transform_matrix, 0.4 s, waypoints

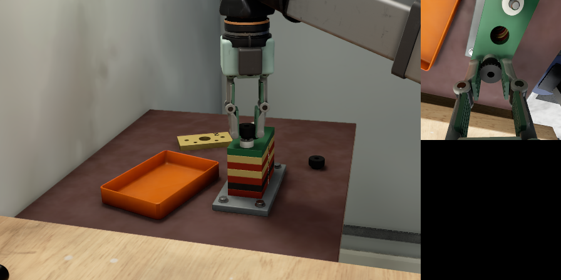R 674 -369 122, 0 0 -100, -94 -35 0, 24. Base. Camera 490 371 399, 29 -89 -36, -95 -30 -3
matrix: 0.348 -0.938 0.005 0.674 -0.938 -0.348 -0.002 -0.369 0.004 -0.004 -1.000 0.122; gripper: 0.024
base: 0.000 0.000 0.000

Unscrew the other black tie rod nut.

matrix: 0.775 -0.632 -0.002 0.672 -0.632 -0.775 0.003 -0.366 -0.004 -0.001 -1.000 0.122; gripper: 0.034
